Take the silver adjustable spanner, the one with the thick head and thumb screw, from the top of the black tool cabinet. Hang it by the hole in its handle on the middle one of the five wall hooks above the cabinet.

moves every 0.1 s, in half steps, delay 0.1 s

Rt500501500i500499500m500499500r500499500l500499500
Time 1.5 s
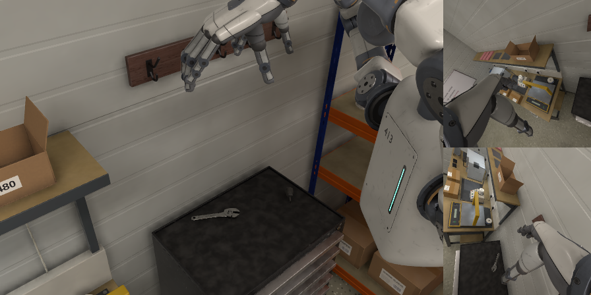C536 R523587462500600501400500497096t515488623i521606624m504606625r487607622l472604602e587583496 L503567385500600501600500503096t515512623i521394624m504394625r487393622l472396602e557539327

R498508503500502500500t500512501i500488501m500488500r500488500l500491505
R497524508500508500500t500511501i500486501l500492504
R495542516500512500500t500514501i500487501m500488500r500489500
R493556522500516500500t500511500i500495500m500489500r500489500l501490503
R490558523500518500500t500510501i500496500m500498500r500493500l500495502e432600501 Le500500500
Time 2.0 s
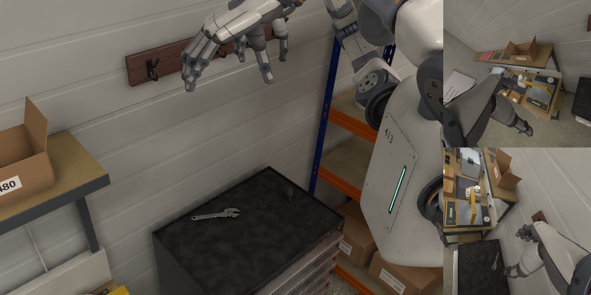C536 R522595465500600500400500505071t515504625i521590626m504591625r488592622l473592608e579596498 L503567385500600501600500503096t515512623i521394624m504394625r487393622l472396602e557539327

R493554520500516500500t500504500i500497500m500496500l500497501e466576495
R495550519501516498500t500503500i500499500m500499500r500498500e495554496
R497546518501514498500t501514499i500494500m500494500e508540496
R493556522500518500500t500502500i500499500m500499500e515552494
R489578532500524500500t500511499i500492500m500495500e524572488
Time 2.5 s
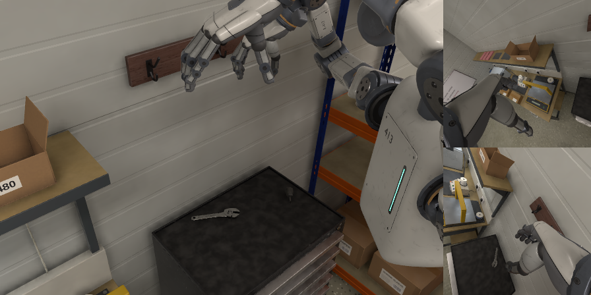C536 R520610470500600500402500520054t516516625i521584626m504586625r488586622l473588609e576612497 L503567385500600501600500503096t515512623i521394624m504394625r487393622l472396602e557539327

R487594538500528500500t499492500i500501500m500500499e536576482
R487600540500528500500m500500499e553564480
R489598542501528498500m500502500e565542484
R489596542501528498500e565522487
R487598540500530500500e554520486
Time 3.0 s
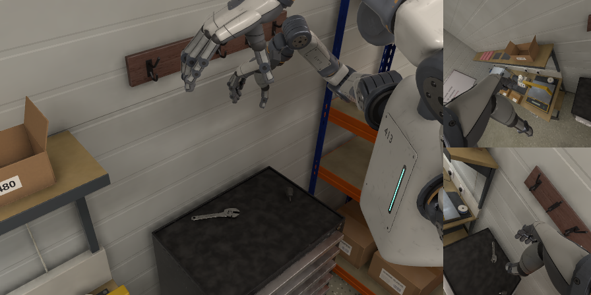C536 R516638482500600500411500546062t514509625i521585626m504586625r488586622l473588609e590627493 L503567385500600501600500503096t515512623i521394624m504394625r487393622l472396602e557539327

R485598539502530501500
R485598539502528501500
R485596539500528500500
R485600539500528500500
R485598536500528500500
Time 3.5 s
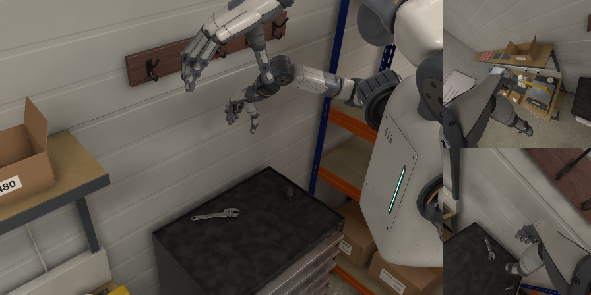C536 R513662491500600500425500566062t514509624i521585626m504586625r488586622l473588609e597632489 L503567385500600501600500503096t515512623i521394624m504394625r487393622l472396602e557539327

R485600536500530500500e491526486
R485600536500530500500e483534482
R485600533499530502500e480536480
R486600532499530502500e472526487
R485600529500530500500e466514495
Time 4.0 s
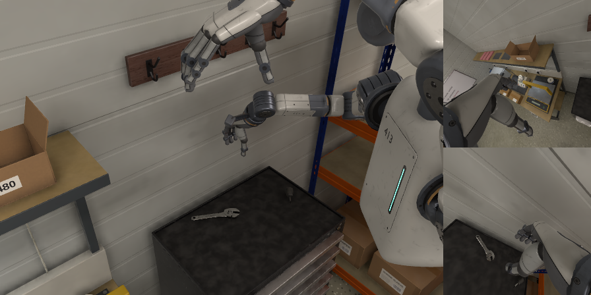C536 R510689501500600499446501584062t514509624i521585626m504586625r488586622l473588609e592640485 L503567385500600501600500503096t515512623i521394624m504394625r487393622l472396602e557539327

R485602529502530501500e454498508
R488600526502530501500e443488512
R489594524500530500500e439494504
R491588521500530500500e439506491
R493580515500526500500e443514482
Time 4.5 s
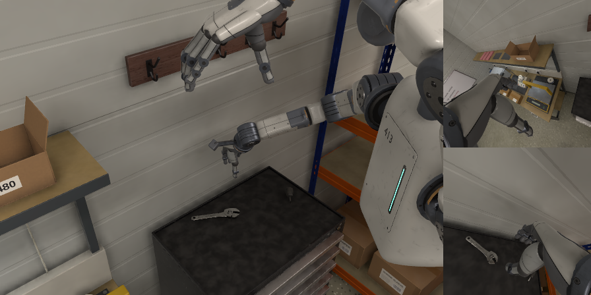C536 R507715508500600500471500596062t515509624i521585626m504586625r488586622l473588609e577640485 L503567386500600501600500503096t515512623i521394624m504394625r487393622l472396602e557539327

R497568510500520500500e454518478
R497558508500516500500e463518477
R498546506500512500500e469516479
R498532503e479510484
R500520500e487506490
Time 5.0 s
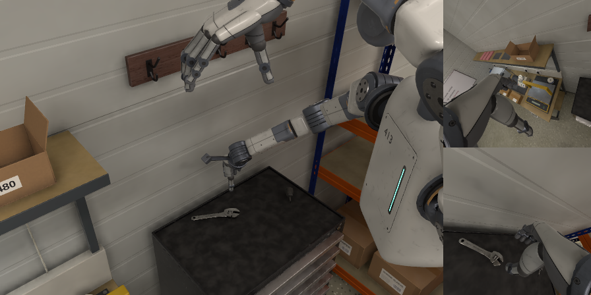C536 R506730511500600500484500599062t515509624i521585626m504586625r488586622l473588609e567644479 L503567385500600501600500503096t515512623i521394624m504394625r487393622l472396602e557539327

R500510500
R500502500
hold
hold
R500504500 L500504500
R500514500e502514501 L500514500e500514500
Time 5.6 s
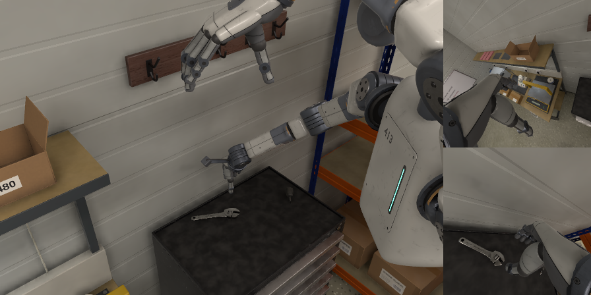C536 R506731511500600500484500599062t515509624i521585626m504586625r488586622l473588609e566644479 L503567385500600501600500503096t515512623i521394624m504394625r487393622l472396602e557539327

R500528500e503530502 L500528500e500530500
R502542501e502542501 L500542500e500542500
R500552500e496546495 L500552500e500544497
R500554500e495548494 L500554500e498544496
R500546500e500544497 L498546499e498544499
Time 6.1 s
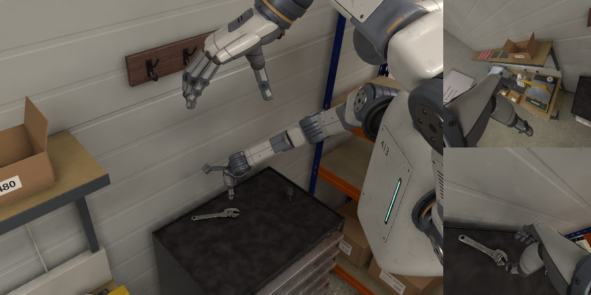C536 R506741511500600500484500599062t515509624i521585626m504586625r488586622l473588609e566655478 L503578386500600501600500503096t515512623i521394624m504394625r487393622l472396602e557549327

R498542499e500542500 L500542500e500542500
R500540500e502540501 L500540500e500542500
R500542500e500542500 L500542500e500542500
R500542500e502542501 L500540500e500542500
R500538500e503540502 L500538500e502542501
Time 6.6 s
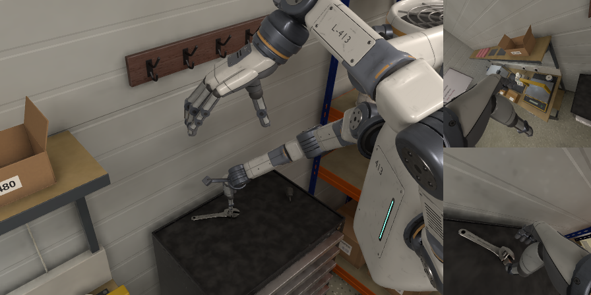C536 R506753511500600500484500599062t515509624i521585626m504586625r488586622l473588609e566667478 L503589385500600501600500503096t515512623i521394624m504394625r487393622l472396602e557561327

R500530500e507536508 L500530500e502540504
R500516500e505522506 L500518500e502526504
hold
hold
R500502500
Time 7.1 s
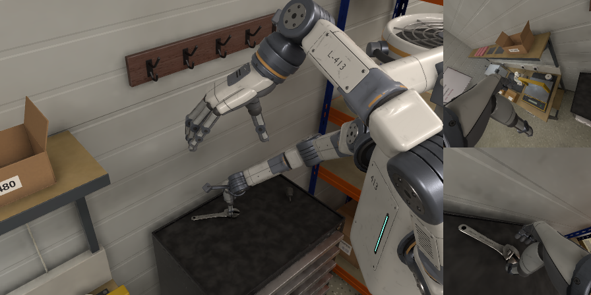C536 R506758511500600500484500599062t515509624i521585626m504586625r488586622l473588609e567672479 L503594385500600501600500503096t515512623i521394624m504394625r487393622l472396602e557566327

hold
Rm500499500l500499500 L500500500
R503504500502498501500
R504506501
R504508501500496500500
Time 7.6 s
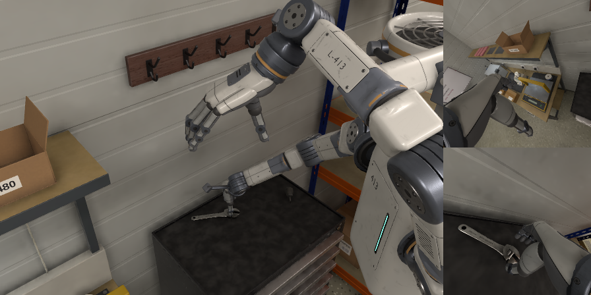C536 R506759511500600500483500599062t515508624i521585626m504585625r488586622l473587609e567672479 L503595385500600501600500503096t515512623i521394624m504394625r487393622l472396602e557566327

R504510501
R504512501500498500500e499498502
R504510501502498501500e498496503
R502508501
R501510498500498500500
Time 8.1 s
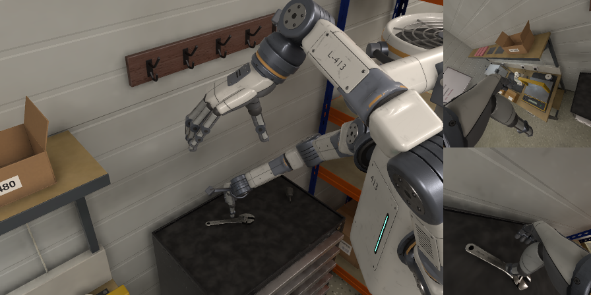C536 R507761511499600501480499598062t515508624i521585626m504585625r488586622l473587609e567672479 L503594385500600501600500503096t515512623i521394624m504394625r487393622l472396602e557566327

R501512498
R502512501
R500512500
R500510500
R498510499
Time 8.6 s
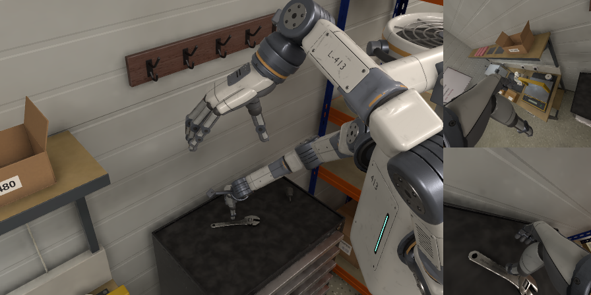C536 R508764511500600500480499598062t515508624i521585626m504585625r488586622l473587609e565673477 L503595385500600501600500503096t515512623i521394624m504394625r487393622l472396602e557566327

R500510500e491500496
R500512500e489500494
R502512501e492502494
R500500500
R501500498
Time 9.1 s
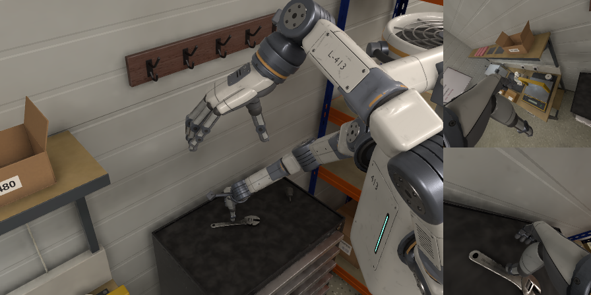C536 R507766511499600500480500598062t514508624i521585626m504585625r488586622l473587609e564673476 L503595385500600501600500503096t515512623i521394624m504394625r487393622l472396602e557567327

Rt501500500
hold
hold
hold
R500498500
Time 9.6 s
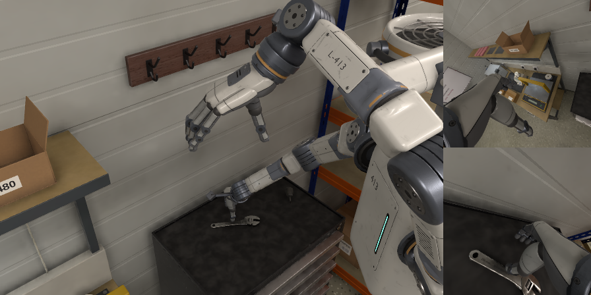C536 R508766511500600501480499598062t515508624i521585626m504585625r488586622l473587609e564673476 L503595385500600501600500503096t515512623i521394624m504394625r487393622l472396602e557567327

R498486499
R501474498e509478524
R515470494e520470533
R531474486
R544484478500502500500
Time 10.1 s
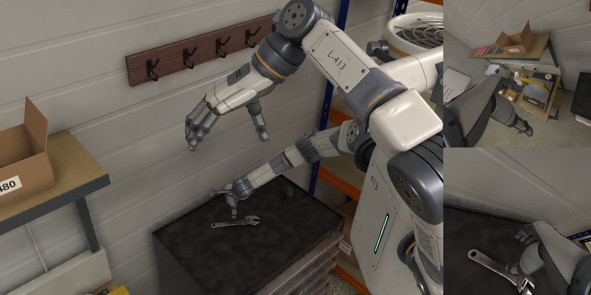C536 R511760509500600501480499598062t515508624i521585626m504585625r488586622l473587609e568668483 L503595386500600501600500503096t515512623i521394624m504394625r487393622l472396602e557566327

R552494474
R555500474498502499500
R552502474498502499500
R540512480e507486510
R529522485e489492504
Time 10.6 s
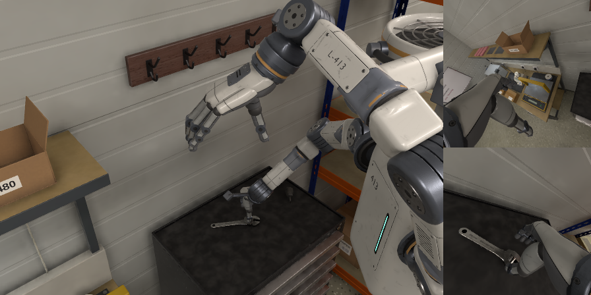C536 R525760503500600500482500598062t515508624i521585626m504585625r488586622l473587609e575664487 L503595385500600501600500503096t515512623i521394624m504394625r487393622l472396602e557566327

R513524492e484500498
R504520498500502500500e488506493
R498512499e492506494
hold
hold
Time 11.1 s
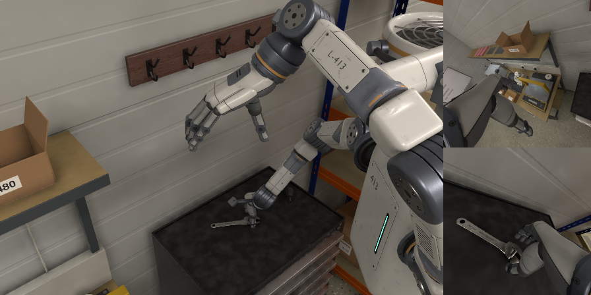C536 R526765502500600500483500598062t515508624i521585626m504585625r488586622l473587609e572664486 L503595385500600501600500503096t515512623i521394624m504394625r487393622l472396602e557566327

hold
R500504500
R500508500
R501510498
R500510500
R500510500e491502496
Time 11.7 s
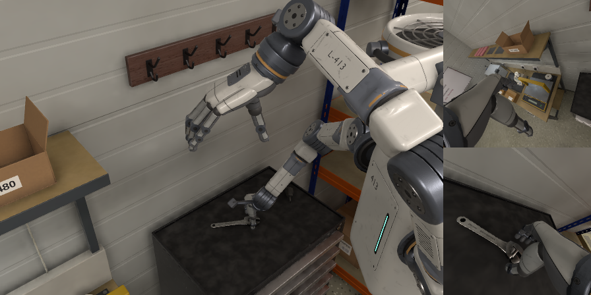C536 R526766502500600500483500598062t515508624i521585626m504585625r488586622l473587609e572666485 L503595385500600501600500503096t515512623i521394624m504394625r487393622l472396602e557566327

R500510500e490502497
R498510499e494504495
R500512500e495506494
R501512498e495506494
R501500498e503498502
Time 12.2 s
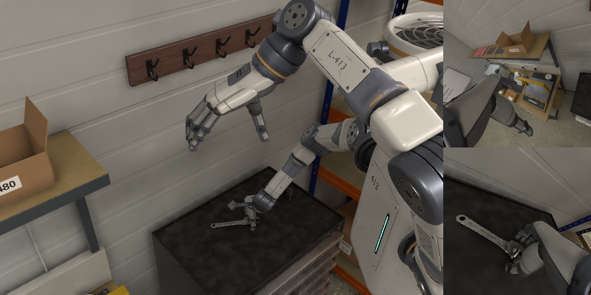C536 R526768502500600501483499598061t515508624i521585626m504584625r488586622l473587609e570666484 L503594385500600501600500503096t515512623i521394624m504394625r487393622l472396602e557566327

Rm500501501
hold
hold
hold
Rm500501500
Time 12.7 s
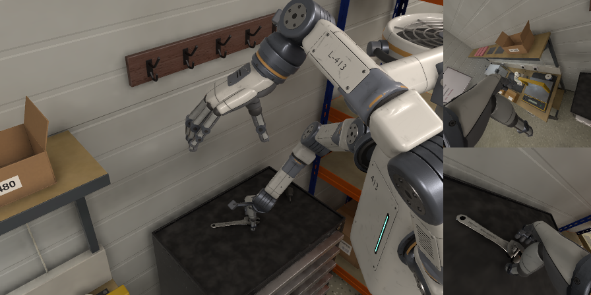C536 R526768502500600500483500598062t515508624i521585626m504585625r488586622l473587609e571666485 L503595385500600501600500503096t515512623i521394624m504394625r487393622l472396602e557567327

Rt500505500i500496500m500495500r500495500l500496500
hold
Rt500505500i500496500m500495500r500495500l500496500
Rt500504500i500495500m500495500r500495500l500496500
Rt500504500i500495500m500495500r500495500l500496500
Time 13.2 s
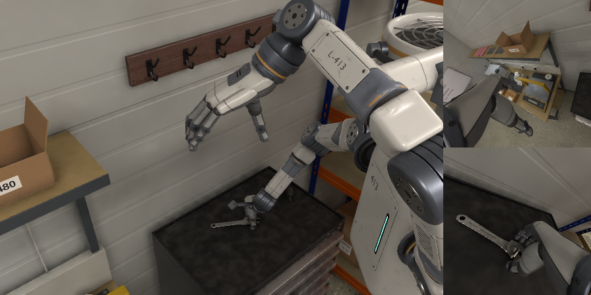C536 R526768502500600500483500598051t515514624i521580626m504580625r488580622l473582609e571666485 L503595385500600501600500503096t515512623i521394624m504394625r487393622l472396602e557567327

Rt500504500i500495500m500495500r500495500l500496500
Rt500504500i500494500m500495500r500495500l500496500
Rt500504500i500494500m500495500r500495500l500496500
Rt500499500i500494500m500498500r500495500l500496500
Rt500501500i500498500m500499500r500495500l500495500
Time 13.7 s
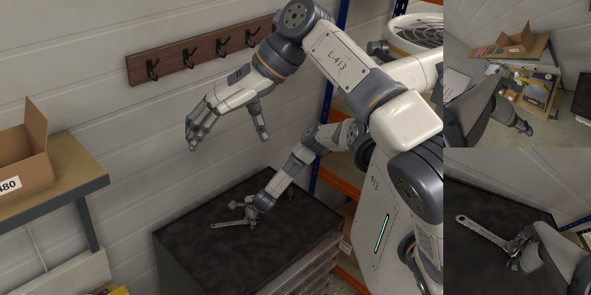C536 R526768502500600500483500598043t515516625i521574626m504574626r488572622l473575609e571666485 L503595385500600501600500503096t515512623i521394624m504394625r487393622l472396602e557567327

Rt501514498i500493499m500497499l500495500
Rt502527494i500487497m500494498
Rt503535489i500482495m500491497r500495499
Rt502533490m500490497r500494498
R498496499t502533490i499479495m501488497r500493498l500498500
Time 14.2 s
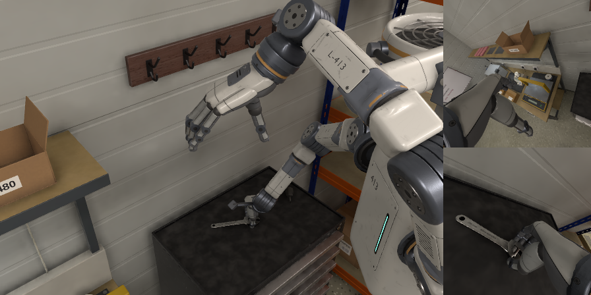C536 R526768502500600500483500598038t516520624i521573626m504574625r487570622l473571609e571666485 L503595385500600501600500503096t515512623i521394624m504394625r487393622l472396602e557567327

R498490499
R499478502t501533489
R500464503t501534489i499481495
R500456503
R499452502
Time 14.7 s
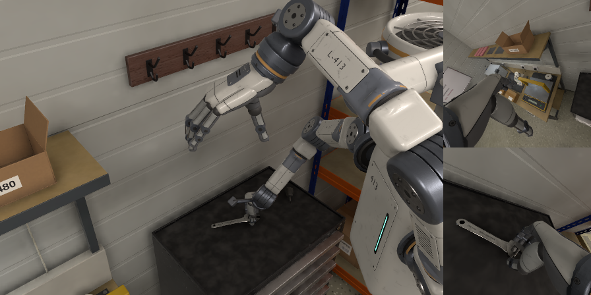C536 R527761502500600500483500598038t516519624i521572626m504573625r487568621l472569609e572661488 L503595386500600501600500503096t515512623i521394624m504394625r487393622l472396602e557567327

R497452500
R497452500499498502500
R500462500
R500482500
hold
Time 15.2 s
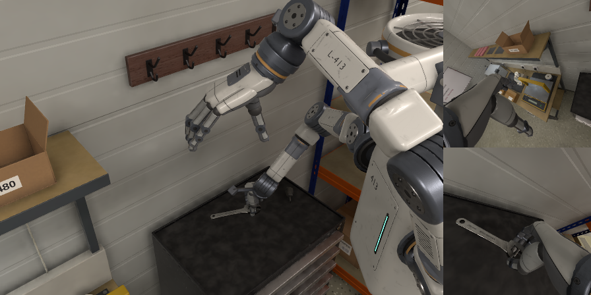C536 R526752502500600500482500598038t516519625i521572626m504573625r487568621l472569609e573653493 L503595386500600501600500503096t515512623i521394624m504394625r487393622l472396602e557567327

hold
hold
R500494500 L501496498
R500484500e500484500 L501486498e500486500
R500468500e500470500 L500470500e500468500
R500456500t500534489r501496499e500458500 L500458500e500458500
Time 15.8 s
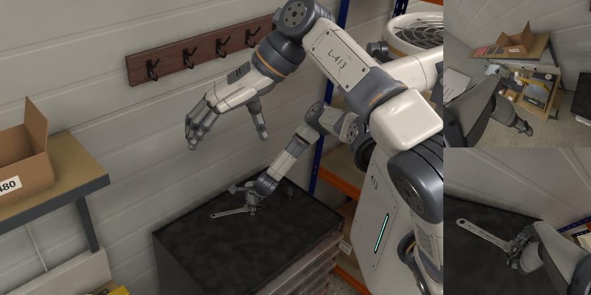C536 R526750502500600500482500598038t516519625i521572626m504573625r487568621l472569609e573650493 L503592385500600501600500503096t515512623i521394624m504394625r487393622l472396602e558563327

R501446498e502450504 L500448500e499456504
R500446500e502450504 L500448500e499456504
R500454500e500456500 L500456500e500456500
R502458501e500456500 L501458498e500456500
R500456500e500456500 L501458498e500458500
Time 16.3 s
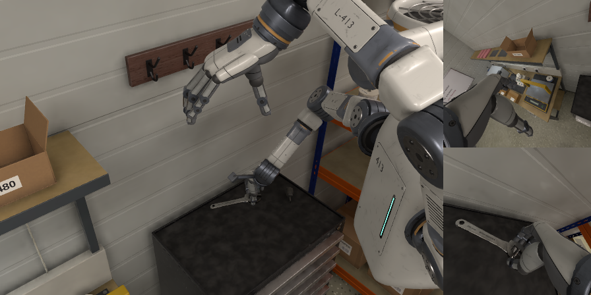C536 R526737502500600500482500598038t516519624i521572626m504573625r487569621l472569609e574637493 L503579386500600501600500503096t515512623i521394624m504394625r487393622l472396602e558552328

R500456500e500458500 L500458500e500460500
R500458500e500458500 L500460500e500460500
R500460500e500460500 L500460500e500460500
R500466500e500464497 L501466498e500460497
R500478500e498474496 L501480498e499466494
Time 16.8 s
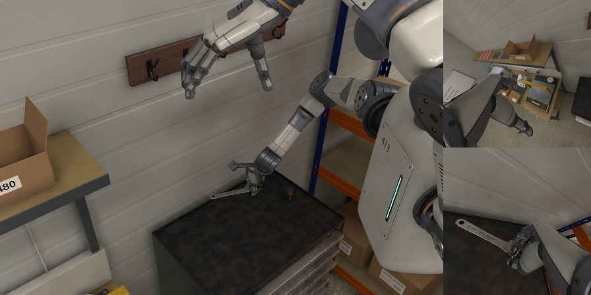C536 R526725502500600500482500598038t516519624i521572626m504573625r487569621l472569609e574627493 L503567386500600501600500503096t515512623i521394624m504394625r487393622l472396602e558541328

L500494500
hold
hold
hold
R500496500
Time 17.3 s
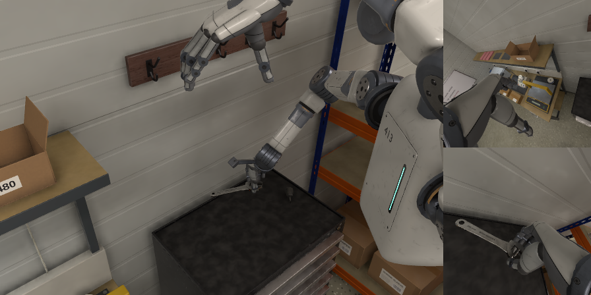C536 R526724502500600499482501598038t516519624i521572626m504573625r487569621l472569609e573626492 L503567386500600501600500503096t515512623i521394624m504394625r487393622l472396602e557539327

R502494501500502503500
R505490504501506506500t499534489i500481494
R508484506501510508500
R511478506502514511500
R512470507503520515500
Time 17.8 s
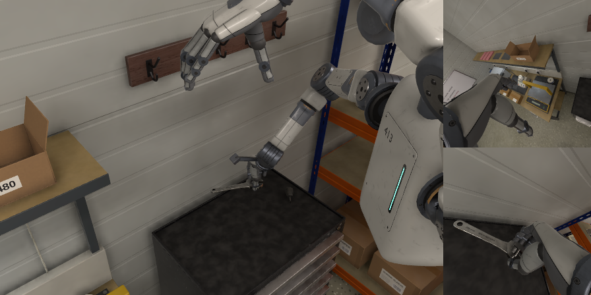C536 R528721503495600501489499599038t514519624i522571626m504573625r487569621l472569609e575623494 L503567386500600501600500503096t515512623i521394624m504394625r487393622l472396602e557539327

R514458505503524520500
R515448504501526521500
R514440501501526521500
R511434498503528522500t503535489r501495499
R511428496503528522500
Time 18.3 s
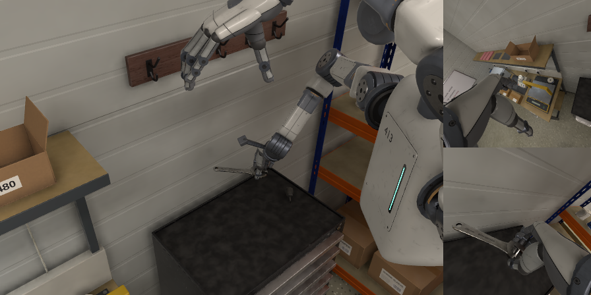C536 R531707504477597507514497599038t514519624i522571626m504573625r488570621l472569609e578613497 L503567386500600501600500503096t515512623i521394624m504394625r487393622l472396602e557539327

R508422493503528522500
R504418491503528522500
R501416488501528521500
R500412487501526521500
R497408488503526522500
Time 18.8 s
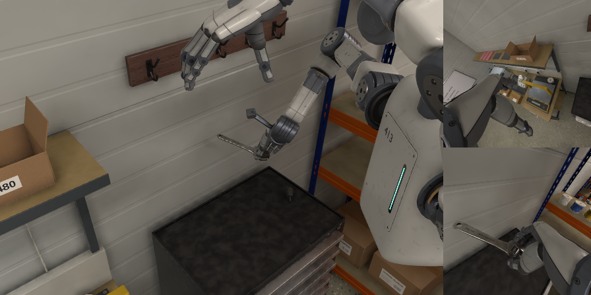C536 R531685501461590517540500592038t514519624i522571626m504573625r488570621l472569609e579598499 L503567386500600501600500503096t515512623i521394624m504394625r487393622l472396602e557539327

R495406486503528522500
R492406487503528522500
R491404488503528522500t504535489i498482495r500496499
R490404487503528522500
R487404488503528522500
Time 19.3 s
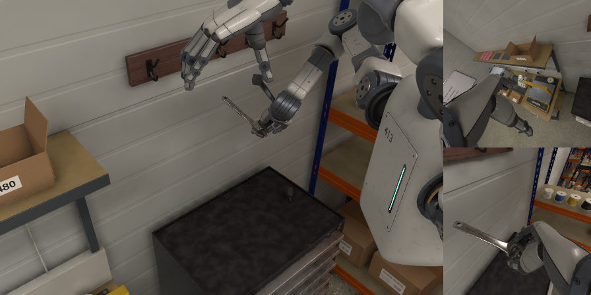C536 R529659499450581531562508578038t515519625i521572626m504573625r488569621l472569609e582588498 L503567386500600501600500503096t515512623i521394624m504394625r487393622l472396602e557539327

R483406489503528522500
R480406493503528522500
R481418495504524521500
R484438498503520515500
R487454500503516512500
